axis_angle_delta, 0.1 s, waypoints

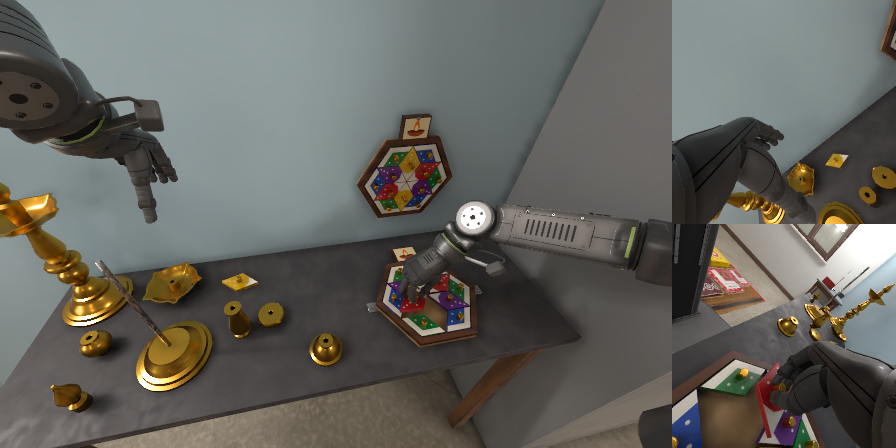R 435 -272 60, 0 1 -100, -6 100 1, 6, tips 13 30 104, 20 48 105, 5 49 105, -8 35 51, -18 34 46. L 503 140 343, 0 0 -100, -100 1 0, 81, tips 13 10 103, 18 -89 104, 3 -90 105, -11 -90 102, -24 -88 86. Base. Camera 142 -26 553, 74 -18 -65, -23 -97 0

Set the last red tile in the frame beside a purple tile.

right position: 0.0 -0.6 -1.5; rotation: -0.88 0.16 0.45 0.4; gripper: 0.0; thumb: 0.0 0.5 -0.1; index: 0.0 -0.2 -0.1; middle: 0.1 -0.2 -0.1; ring: 0.0 0.0 0.1; little: 0.0 0.0 0.0
left position: 0.0 0.0 0.0; rotation: -0.10 -0.28 0.95 0.6
base: 0.0 0.0 0.0
